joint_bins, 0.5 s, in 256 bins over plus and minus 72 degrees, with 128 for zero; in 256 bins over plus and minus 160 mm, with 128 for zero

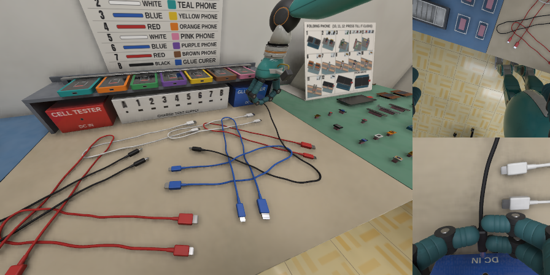R joints 64 78 -75 83 92 -68 -57, 467 -456 37, 2 0 -100, 25 97 0, 3, tips 0 -10 128, 12 8 129, -12 11 130. L joints -3 145 30 86 -36 101 -69, 346 331 490, 0 0 -100, 0 -100 0, 126, tips 0 75 145, 12 -74 147, -12 -74 147. Torso joints 486. Base. Head -32 39. Camera 181 -45 254, 66 -41 -63, -53 -85 0

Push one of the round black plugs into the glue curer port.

132 124 125 120 130 128 124 0 128 128 128 128 128 128 128 128 128 128 128 128 128 128 128 128 255 128 128 128 128 128 128 128 128 128 128 128 128 128 128 128
